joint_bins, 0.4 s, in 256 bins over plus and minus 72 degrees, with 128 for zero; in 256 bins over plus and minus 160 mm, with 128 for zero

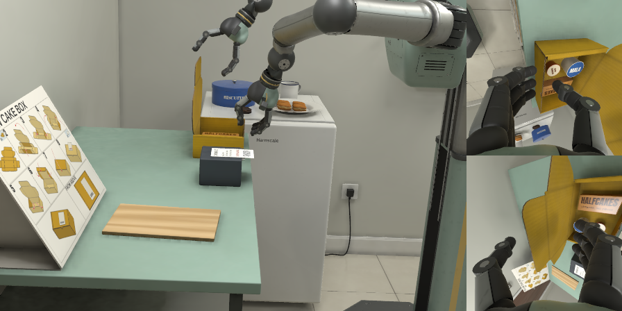R joints 106 26 -94 97 -73 -19 -22, 680 -62 276, 61 10 -79, -79 1 -61, 99, tips 0 -59 145, 23 58 147, 0 57 147, -23 57 147. L joints 98 34 -108 112 -55 -16 -19, 558 62 104, 35 -26 -90, 93 -2 37, 26, tips 0 23 145, 23 -21 147, 0 -21 146, -23 -21 146. Torso joints 800. Base. Camera 588 1846 559, 1 -95 -30, -100 -2 4

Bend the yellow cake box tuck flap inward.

128 126 128 126 128 128 129 201 128 128 128 128 128 128 128 128 128 128 128 128 128 128 128 128 128 128 128 54 128 128 128 128 128 128 128 128 128 128 128 128 128 128 128 128
